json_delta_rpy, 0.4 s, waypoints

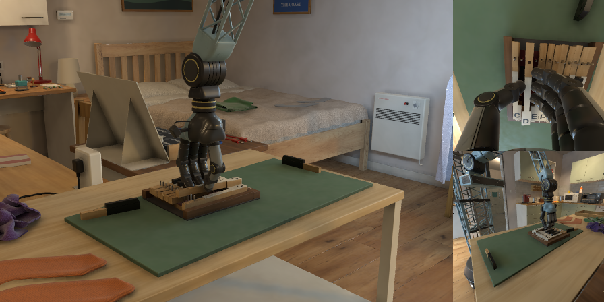R 766 94 75, -1 5 -100, 93 -37 -3, 8, tips 0 -18 176, 30 14 178, 0 14 178, -30 14 179. Camera 144 1132 473, 46 -85 -26, -88 -47 0

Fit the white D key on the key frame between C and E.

{"arm": {"position": {"x": -2.8, "y": 0.4, "z": -2.3}, "rotation": {"roll": -0.2, "pitch": -6.0, "yaw": -0.9}, "grip": 0.00, "thumb": {"thumb_x": 0.0, "thumb_y": 1.0, "thumb_z": 0.0}, "index": {"index_x": 0.0, "index_y": -0.9, "index_z": 0.0}, "middle": {"middle_x": 0.0, "middle_y": -1.0, "middle_z": 0.0}, "ring": {"ring_x": 0.0, "ring_y": -1.0, "ring_z": 0.0}}}
